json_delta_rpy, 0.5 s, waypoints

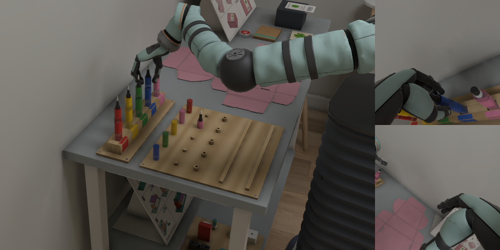R 419 -157 423, 0 0 -100, 100 0 0, 81, tips 13 -10 103, 18 89 104, 3 90 105. L 638 222 114, 0 0 -100, -79 -61 0, 21, tips 12 -22 105, 20 -56 105, 6 -56 105. Base. Camera -19 1213 765, 39 -73 -56, -87 -50 5

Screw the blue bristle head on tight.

{"right": {"position": {"x": -0.2, "y": 0.0, "z": 0.1}, "rotation": {"roll": 0.1, "pitch": 0.0, "yaw": 0.0}}, "left": {"position": {"x": -1.0, "y": 1.3, "z": 0.1}, "rotation": {"roll": 0.0, "pitch": 0.1, "yaw": -1.0}, "grip": 0.10, "thumb": {"thumb_x": 0.1, "thumb_y": -4.5, "thumb_z": 0.1}, "index": {"index_x": 0.1, "index_y": 8.2, "index_z": 0.1}, "middle": {"middle_x": 0.0, "middle_y": 8.7, "middle_z": 0.1}}, "base": {"forward": 0.0, "left": -0.1, "turn_left": 0.0}}
